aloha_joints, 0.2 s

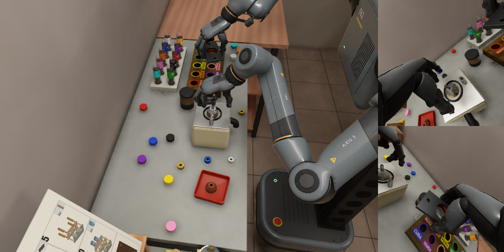R joints 53 82 -65 131 50 -53 56, 540 -171 1016, 1 0 -100, 94 33 1, 52, tips 17 9 123, 26 78 125, 6 77 125, -14 43 57. L joints 33 36 -51 125 16 -96 68, 510 55 981, 0 0 -100, -100 -2 0, 78, tips 17 6 123, 29 -101 124, 6 -75 122, -13 -40 67. Torso joints 703. Base. Camera 472 717 1642, 12 -64 -76, -99 -16 -2
[0.573, 0.629, -0.884, 2.179, 0.272, -1.675, 1.187, 0.81, 0.017, 0.006, 0.123, 0.029, -0.101, 0.124, 0.006, -0.075, 0.122, -0.013, -0.040, 0.067, 0.928, 1.428, -1.128, 2.287, 0.873, -0.924, 0.974, 0.54, 0.017, 0.009, 0.123, 0.026, 0.078, 0.125, 0.006, 0.077, 0.125, -0.014, 0.043, 0.057, 0.703, 0.000, 0.000, 0.000]

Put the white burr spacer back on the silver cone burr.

[0.572, 0.630, -0.884, 2.181, 0.271, -1.675, 1.187, 1.00, 0.017, 0.013, 0.122, 0.030, -0.106, 0.123, 0.006, -0.104, 0.124, -0.013, -0.040, 0.068, 0.929, 1.429, -1.127, 2.289, 0.875, -0.925, 0.974, 0.39, 0.019, 0.031, 0.122, 0.026, 0.068, 0.124, 0.006, 0.067, 0.122, -0.013, 0.043, 0.057, 0.703, 0.000, 0.000, 0.000]
